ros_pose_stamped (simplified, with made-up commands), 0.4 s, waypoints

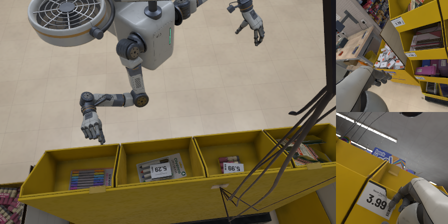R 211 -522 335, 78 -32 -54, 42 -37 83, 17, tips 15 22 124, 16 65 124, 7 43 74, -10 40 66, -22 39 60. L 384 307 450, 0 0 -100, -100 1 0, 96, tips 15 12 123, 21 -106 124, 4 -106 125, -13 -107 122, -28 -104 102. Camera 708 -672 1323, -33 39 -86, 75 66 1
right_pose: {position: {x: 0.2112, y: -0.5224, z: 0.3351}, orientation: {x: 0.769, y: 0.420, z: 0.303, w: 0.374}}
right_gripper: {position: 0.0167}
right_thumb: {thumb_x: 0.0151, thumb_y: 0.0223, thumb_z: 0.1243}
right_index: {index_x: 0.0158, index_y: 0.0649, index_z: 0.1244}
right_middle: {middle_x: 0.0065, middle_y: 0.0431, middle_z: 0.0743}
right_ring: {ring_x: -0.0100, ring_y: 0.0400, ring_z: 0.0658}
right_little: {little_x: -0.0216, little_y: 0.0389, little_z: 0.0601}
left_pose: {position: {x: 0.3841, y: 0.3072, z: 0.4498}, orientation: {x: 0.705, y: -0.709, z: 0.000, w: 0.001}}
left_gripper: {position: 0.0960}
left_thumb: {thumb_x: 0.0150, thumb_y: 0.0120, thumb_z: 0.1231}
left_index: {index_x: 0.0211, index_y: -0.1057, index_z: 0.1242}
left_middle: {middle_x: 0.0040, middle_y: -0.1062, middle_z: 0.1253}
left_ring: {ring_x: -0.0125, ring_y: -0.1069, ring_z: 0.1215}
left_little: {little_x: -0.0281, little_y: -0.1044, little_z: 0.1022}

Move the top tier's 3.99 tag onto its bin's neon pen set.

right_pose: {position: {x: 0.2115, y: -0.5232, z: 0.3367}, orientation: {x: 0.769, y: 0.421, z: 0.303, w: 0.375}}
right_gripper: {position: 0.0212}
right_thumb: {thumb_x: 0.0152, thumb_y: 0.0225, thumb_z: 0.1243}
right_index: {index_x: 0.0145, index_y: 0.0740, index_z: 0.1254}
right_middle: {middle_x: 0.0065, middle_y: 0.0433, middle_z: 0.0739}
right_ring: {ring_x: -0.0100, ring_y: 0.0401, ring_z: 0.0656}
right_little: {little_x: -0.0216, little_y: 0.0388, little_z: 0.0593}
left_pose: {position: {x: 0.3845, y: 0.3070, z: 0.4491}, orientation: {x: 0.708, y: -0.707, z: 0.000, w: 0.001}}
